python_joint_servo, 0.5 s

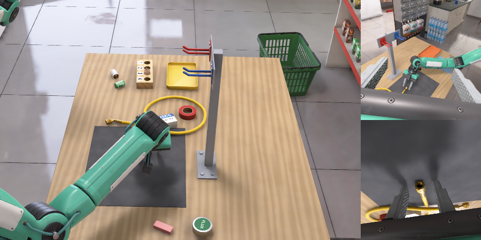R joints 38 -8 -43 71 -137 81 135, 589 181 24, -1 53 -85, -100 -2 0, 42. L joints 19 65 43 118 -52 89 -20, 383 407 558, 46 -83 -31, -88 -46 -9, 110. Torso joints 694. Camera 522 -980 1062, 11 78 -62, 99 -11 3
right.servo_j([0.660, -0.137, -0.747, 1.240, -2.386, 1.414, 2.349])
right.gripper.move(0.042)
left.servo_j([0.331, 1.126, 0.742, 2.053, -0.907, 1.549, -0.352])
left.gripper.move(0.110)
torso.move(0.694)

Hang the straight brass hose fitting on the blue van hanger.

right.servo_j([0.657, -0.145, -0.751, 1.219, -2.395, 1.394, 2.350])
right.gripper.move(0.027)
